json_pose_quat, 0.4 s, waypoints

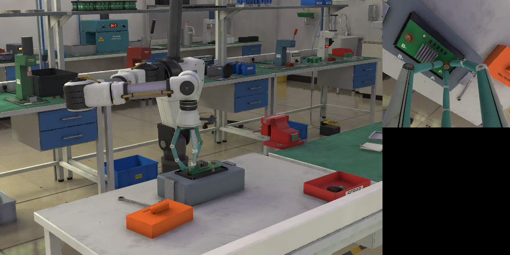R 391 -321 109, 0 0 -100, 5 -100 0, 21, tips 0 -17 200, 15 9 200, -15 8 200. Base. Camera 1605 -1598 671, -67 71 -23, 73 68 -1
{"arm": {"position": [0.391, -0.321, 0.109], "rotation": [0.001, -1.000, -0.025, -0.001], "gripper": 0.021, "thumb": [0.000, -0.017, 0.200], "index": [0.015, 0.009, 0.200], "middle": [-0.015, 0.008, 0.200]}, "base": [0.000, 0.000, 0.000]}

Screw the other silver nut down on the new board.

{"arm": {"rotation": [0.000, -0.850, -0.527, -0.003], "gripper": 0.022, "index": [0.015, 0.008, 0.200], "middle": [-0.015, 0.009, 0.200]}}
